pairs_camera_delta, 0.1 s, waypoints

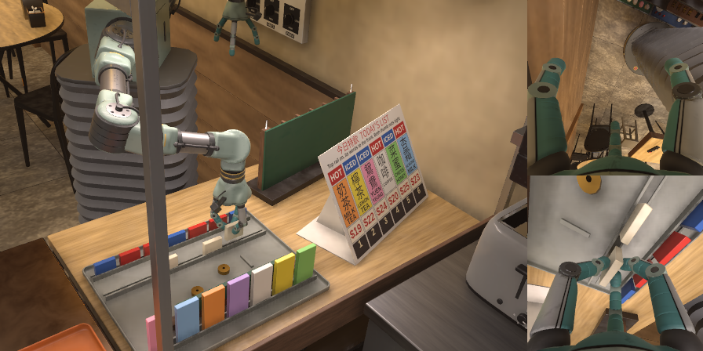R -83 130 1472, -5 84 54, -59 -46 66, 13, tips 0 -17 146, 11 8 145, -12 8 145. L -98 -455 1966, -5 84 54, -9 54 -84, 142, tips 0 82 147, 71 -41 147, -71 -41 147. Base. Camera 974, 5 -84 -54

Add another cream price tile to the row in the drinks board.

R: position x=+33 y=-132 z=+8 rotation rx=-0.1 ry=+0.5 rz=+0.2 grip=-13 thumb thumb_x=+0 thumb_y=+6 thumb_z=-2 index index_x=-2 index_y=-4 index_z=-1 middle middle_x=+2 middle_y=-2 middle_z=-1 | L: position x=+0 y=+0 z=+1 rotation rx=-0.1 ry=+0.0 rz=+0.0 | base forward=+0 left=+0 turn_left=+0.1
